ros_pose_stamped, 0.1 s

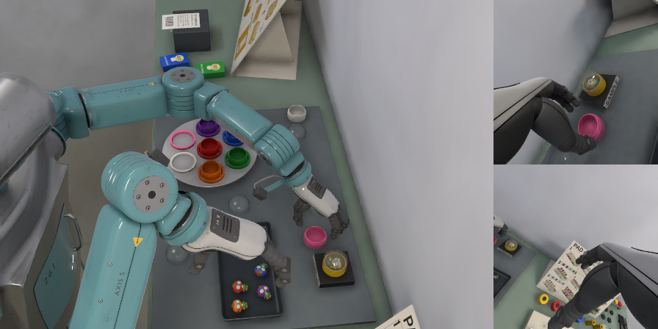R 541 -171 1231, 0 0 -100, 100 0 0, 96, tips 15 -12 123, 21 106 124, 4 106 125. L 684 134 912, 1 0 -100, -94 34 -1, 60, tips 15 -10 125, 21 -84 125, 4 -84 125. Base. Camera 581 -563 1896, -5 66 -75, 100 6 0
right_pose: {position: {x: 0.5409, y: -0.1710, z: 1.2310}, orientation: {x: -0.707, y: -0.707, z: -0.002, w: 0.000}}
right_gripper: {position: 0.0960}
right_thumb: {thumb_x: 0.0150, thumb_y: -0.0120, thumb_z: 0.1231}
right_index: {index_x: 0.0212, index_y: 0.1056, index_z: 0.1243}
right_middle: {middle_x: 0.0040, middle_y: 0.1063, middle_z: 0.1253}
left_pose: {position: {x: 0.6835, y: 0.1339, z: 0.9116}, orientation: {x: -0.574, y: 0.819, z: -0.003, w: 0.002}}
left_gripper: {position: 0.0597}
left_thumb: {thumb_x: 0.0149, thumb_y: -0.0096, thumb_z: 0.1246}
left_index: {index_x: 0.0214, index_y: -0.0843, index_z: 0.1253}
left_middle: {middle_x: 0.0038, middle_y: -0.0842, middle_z: 0.1249}
base: {forward: 0.0000, left: 0.0000, turn_left: 0.000}

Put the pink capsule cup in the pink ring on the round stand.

right_pose: {position: {x: 0.5408, y: -0.1709, z: 1.2306}, orientation: {x: -0.707, y: -0.707, z: -0.002, w: 0.001}}
left_pose: {position: {x: 0.6831, y: 0.1361, z: 0.8925}, orientation: {x: -0.574, y: 0.819, z: 0.000, w: -0.002}}
left_thumb: {thumb_x: 0.0147, thumb_y: -0.0095, thumb_z: 0.1245}
left_index: {index_x: 0.0214, index_y: -0.0845, index_z: 0.1253}
left_middle: {middle_x: 0.0038, middle_y: -0.0841, middle_z: 0.1249}
base: {forward: 0.0000, left: 0.0002, turn_left: 0.000}
